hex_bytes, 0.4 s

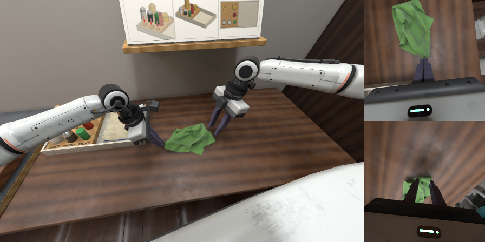R 139 438 344, -19 98 -7, 40 1 -92, 36. L -89 460 284, 34 94 5, 16 0 -99, 2. Base. Head -19 49. Camera 1305, 0 75 66, 100 0 0

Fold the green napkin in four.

8097F884D7E97EF850B85800800800800800800F6E800800800800800
